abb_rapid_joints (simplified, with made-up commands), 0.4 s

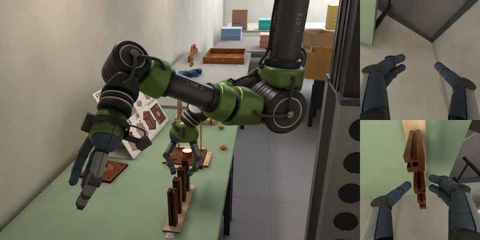R joints -46 -13 96 -21 -42 -115, 353 78 896, -1 40 -92, -100 0 1, 36, tips 0 -27 146, 12 26 146, -12 25 147. L joints 29 -3 119 -46 -88 -88, 429 518 1106, 38 32 -87, -52 85 9, 60, tips 0 39 146, 12 -37 146, -12 -37 146. Torso joints 810. Base. Camera 135 976 1441, 22 -90 -38, -97 -23 -3
T_ROB_R: MoveAbsJ [-45.8,-12.5,95.9,-21.2,-42.0,-114.8], v10, fine, tool0;
T_ROB_R: g_MoveTo 35.5;
T_ROB_R: Set_thumb [0.0,-26.8,146.0];
T_ROB_R: Set_index [11.5,26.1,146.5];
T_ROB_R: Set_middle [-11.5,25.5,146.5];
T_ROB_L: MoveAbsJ [28.7,-3.0,119.4,-45.8,-87.8,-88.1], v10, fine, tool0;
T_ROB_L: g_MoveTo 59.6;
T_ROB_L: Set_thumb [0.0,39.2,145.6];
T_ROB_L: Set_index [11.5,-37.5,146.2];
T_ROB_L: Set_middle [-11.5,-37.5,146.2];
Set_torso [810.1];
Set_base [0.0,0.0,0.0];

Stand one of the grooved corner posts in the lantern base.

T_ROB_R: MoveAbsJ [-46.1,-12.6,95.6,-22.4,-41.5,-113.9], v20, fine, tool0;
T_ROB_R: g_MoveTo 21.8;
T_ROB_R: Set_thumb [0.0,-20.8,145.0];
T_ROB_R: Set_index [11.5,18.3,147.0];
T_ROB_R: Set_middle [-11.5,18.9,146.7];
T_ROB_L: g_MoveTo 59.7;
T_ROB_L: Set_thumb [0.0,39.1,144.8];
T_ROB_L: Set_index [11.5,-37.8,146.2];
T_ROB_L: Set_middle [-11.5,-37.8,146.2];
Set_base [0.1,-0.1,0.0];
